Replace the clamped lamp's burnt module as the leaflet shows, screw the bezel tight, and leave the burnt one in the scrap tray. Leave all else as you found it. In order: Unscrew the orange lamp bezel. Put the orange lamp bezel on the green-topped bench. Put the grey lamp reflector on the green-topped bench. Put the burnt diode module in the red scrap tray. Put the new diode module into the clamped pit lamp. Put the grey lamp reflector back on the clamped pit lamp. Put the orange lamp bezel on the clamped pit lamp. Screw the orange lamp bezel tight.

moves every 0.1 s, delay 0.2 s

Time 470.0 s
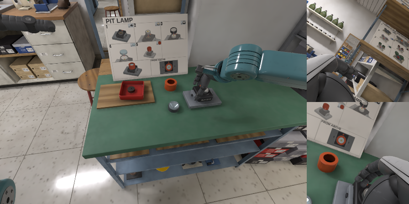C548 R542590351468595507522500598069t515505624i522589626m504589625e620541295 L452512319575507566562531428096t515512623i521394624m504394625e412587259

R479522489503502511500
R489513494502501506500
hold
R500501500
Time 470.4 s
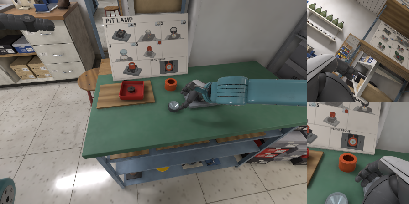C548 R532598346453587513526500597070t515504624i522589626m504589625e619546295 L452512319575507566562531428096t515512623i521394624m504394625e412587259

hold
R499502500
R492511502
R486521504
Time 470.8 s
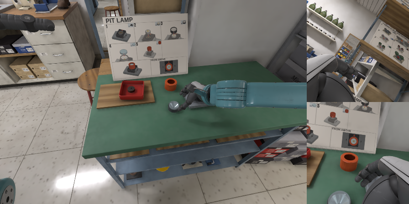C548 R532598346452587513526500597070t515504624i522589626m504589625e618547295 L452512319575507566562531428096t515512623i521394624m504394625e412587259

R485523504
R488519503
R494511502
hold
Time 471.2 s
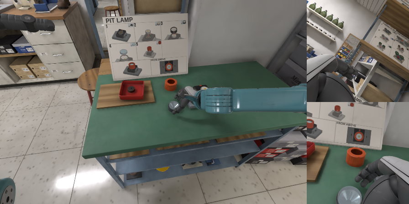C548 R526607348452587513526500597070t515504624i522589626m504589625e613552300 L452512319575507566562531428096t515512623i521394624m504394625e412587259

hold
Rt500502500i500498500m500497500
Rt500508500i500493500m500492500
Rt500512500i500489500m499488500
Rt500511500i500489500m499488500
Rt500510500i500489500m499489500
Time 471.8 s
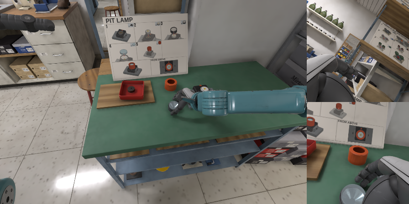C548 R526608348452587513526499597062t515508625i522585626m505585625e612553300 L452512319575507566562531428096t515512623i521394624m504394625e412587259

Rt500503500i500495500m500495500
Rt500499500i499498500m500501500
Rt500503499i499497499m500500499
Rt501508499i499495499m500499500
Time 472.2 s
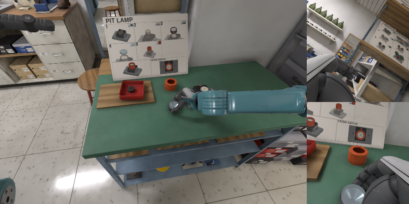C548 R526608348452587514526499597046t515515625i522576626m504576625e612553300 L452512319575507566562531428096t515512623i521394624m504394625e412587259

Rt501511499i500493499m500497500
hold
Rt500511499i500492499m500495500
Ri500491499
hold
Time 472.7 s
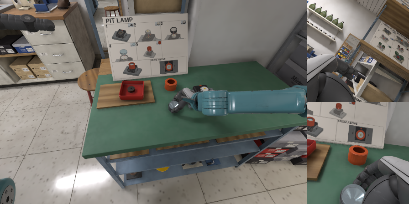C548 R526608348452587513526499597044t515517624i521576626m504576625e612553300 L452512319575507566562531428096t515512623i521394624m504394625e412587259

Rm500496499
R499499500
R499489499499501501500e500492501
R500476500500502501500
R503463501500506500500
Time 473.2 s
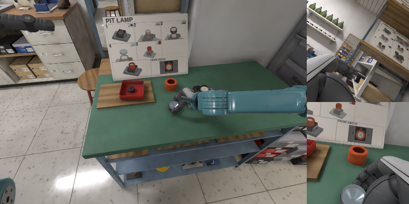C548 R526608348452587513526499597044t515516625i522575626m504575625e612553300 L452512319575507566562531428096t515512623i521394624m504394625e412587259

R508457503500509500500
R522462509500511500500
R537473514500513500500
R546485518500514500500t502511498
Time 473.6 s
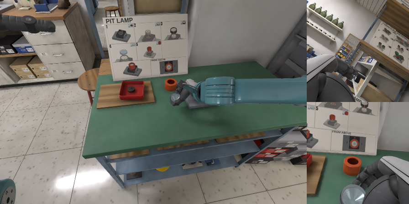C548 R528592349453586518535500594044t514516625i522575626m504575625e614546300 L452513320575507566562531428096t515512623i521394624m504394625e412588258

R549494520500514500500e518492480
R547498519500513500500e515491482
R542500516500511499500e513495484
R530506512500507499500
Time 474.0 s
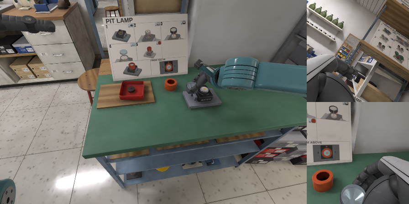C548 R548586357457586527554500584044t515516624i522575626m504575625e622542291 L452512319575507566562531428096t515512623i521394624m504394625e412587258

R518511507500505500500
R508509503
hold
hold
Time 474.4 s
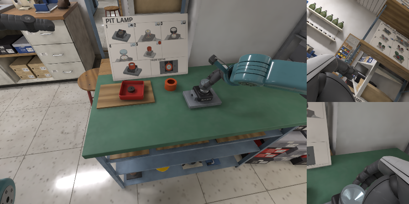C548 R559589362460586531562500579044t515516624i522575626m504575625e625542288 L452512319575507566562531428096t515512623i521394624m504394625e412587259

hold
hold
hold
R499500500
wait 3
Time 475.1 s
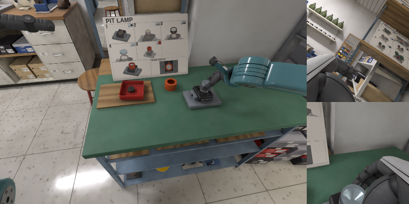C548 R559589362461586531562500579044t515516624i522575626m504575625e625542288 L452512319575507566562531428096t515512623i521394624m504394625e412587259

R500502500
R500504499
R500505499
R500505500
R500505500
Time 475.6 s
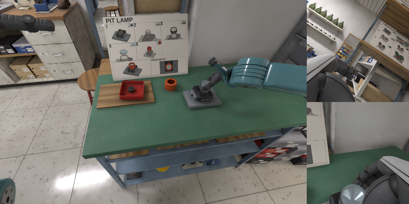C548 R559590362461586531562500579044t515516624i522575626m504575625e624542288 L452512319575507566562531428096t515512623i521394624m504394625e412587259

R500504500
R500502500
hold
hold
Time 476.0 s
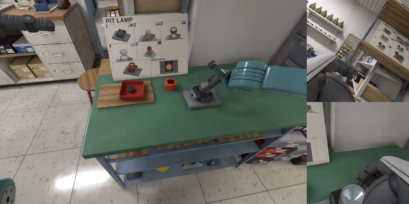C548 R559592362461586531562500578044t515516624i522575626m504575625e624543288 L452512319575507566562531428096t515512623i521394624m504394625e412587259

Rt500506500i500496500m500498500
Rt499500500i500500501m500500501
Rt500499500i500501500m500501500
Rt500499500i500502500m500502500
Rt500498500i500502499m500503499
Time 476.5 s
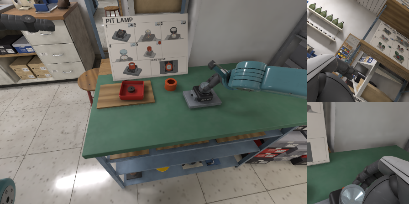C548 R559592362461586531562500579047t515514624i522576626m504576626e624543288 L452512319575507566562531428096t515512623i521394624m504394625e412587259

Rt500497500i500503500m500503500
Rt500492500i500510499m500508500
Rt500490500i499512500m500511500
Rt500493500
hold
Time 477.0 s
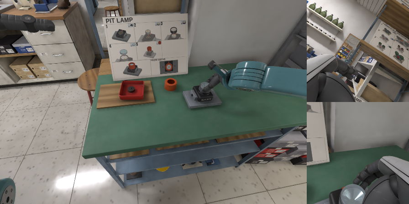C548 R559592362461586531562500579062t515508624i522585626m504584625e624543288 L452512319575507566562531428096t515512623i521394624m504394625e412587259

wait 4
R500499500
hold
R501496499
R503491497
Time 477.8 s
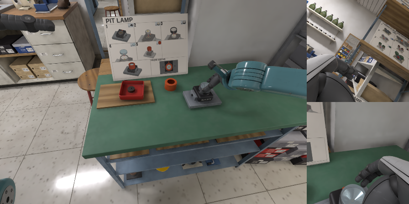C548 R559592362461586531562500579070t515504624i521589626m504589625e624543288 L452512319575507566562531428096t515512623i521394624m504394625e412587259

R504484497500498499500t500496500i500504499m500505500
R503477498499496499500
R494478504497490497500
R481485514496480494500m500501500
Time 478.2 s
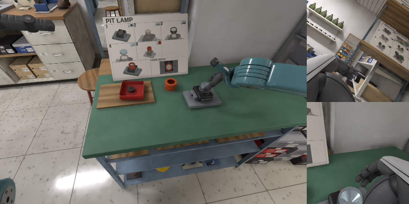C548 R561587361461587530560500580074t515502624i521591625m504591625e626541286 L452512319575507566562531428096t515512623i521394624m504394625e412587259

R474493520496474491500
R474499520497472490500
R475500519498471490500e483496521
R476501517498471490500e481495521
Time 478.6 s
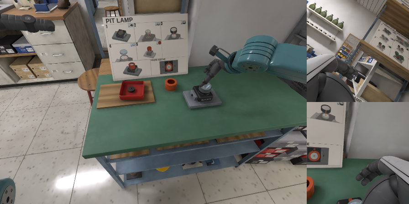C548 R553582366463592514534500594078t515500624i521593625m504594625e621540293 L452512319575507566562531428096t515512623i521394624m504394625e412587258

R477501516499472490500e480496520
R477502515501472490500
R478504515502471490500
R478507515503471490500
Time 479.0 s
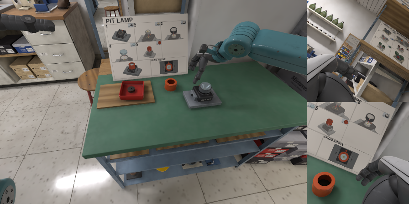C548 R543583373475597498492500600078t515500624i521593625m504594625e612539303 L452512320575507566562531428096t515512623i521394624m504394625e412588258

R478512514504472490500
R478517513505472491500
R480522512506474492500
R483525511506477493500
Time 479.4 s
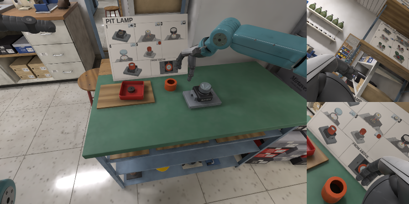C548 R534587379491599495452500588078t515500624i521593625m504594625e601541310 L452513320575507566562531428096t515512623i521394624m504394625e412588258

R488519507504484496500
R494509503502493498500
hold
R501500500
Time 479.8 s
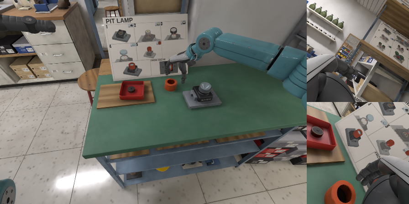C548 R528595383500600500429500571078t515500624i521593625m504594625e594544314 L452513320575507566562531428096t515512623i521394624m504394625e412588258

hold
hold
R494510502
R488520503e489506505
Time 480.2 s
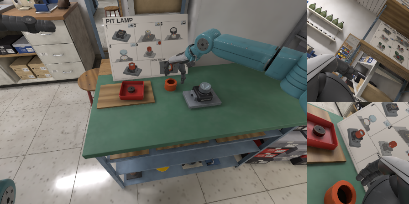C548 R528596383500600500429500570078t515500624i521593625m504594625e594544314 L452513320575507566562531428096t515512623i521394624m504394625e412588258

R490525502e491508504
R497523501e496508501
R500514500
R500505500
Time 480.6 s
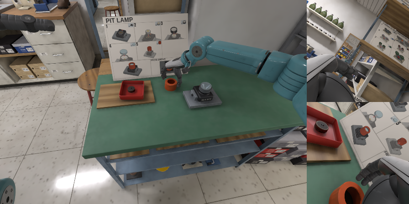C548 R525603383500600500429500571078t515500624i521593625m504594625e591546315 L452512319575507566562531428096t515512623i521394624m504394625e412587258

R500501500
Rt500503500i500495500m500497500
Rt500508500i500490500m500491500
Rt500512500i500486500m500488500
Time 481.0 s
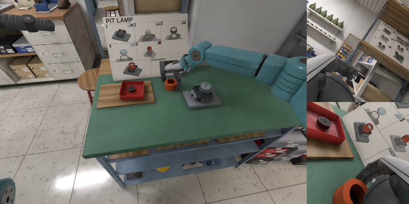C548 R524606383500600500429500570077t515500624i521592625m504593625e590548315 L452512319575507566562531428096t515512623i521394624m504394625e412587259

Rt500512500i500493500m500488500
Rt500504500i500494500m500495500
Rt500499500i500499500m500501500
Rt501512499i500490499m500497499
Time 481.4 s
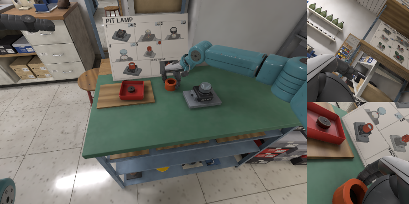C548 R524606383500600500429500571056t515510625i521581625m504581625e590548315 L452512319575507566562531428096t515512623i521394624m504394625e412587259

Rt502528495i500482497m500492498
Rt503539491i499475495m500488497
Rt503535491m500490498
Rt503533492i499475495m500488498
Rt502528495i500478497m501490499
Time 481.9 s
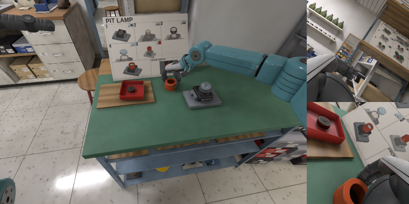C548 R525606383500600500429500571052t515513624i521580625m504580624e590548315 L452512319575507566562531428096t515512623i521394624m504394625e412587259

Rt501523496i500482498m501492499
R500497500500499500500t501516498i499487499m501495500
R500486500500495500500t501511499i499490499m500497500
R500473500500490500500t501508499i499492499
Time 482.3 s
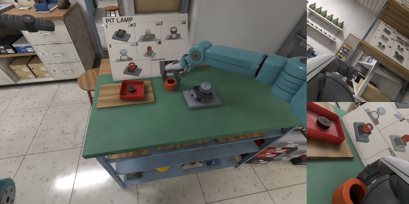C548 R524605383500600500429500570052t515512624i522580626m504579625e590548315 L452512319575507566562531428096t515512623i521394624m504394625e412587259

R500464500500481500500t501507499i500493499m500498499
R500460500500471500500t501510499i500491499m500497499
R502461499499466500500t501516499i500489499m500496499
R505466496499465500500t501522497i499485498m500494499
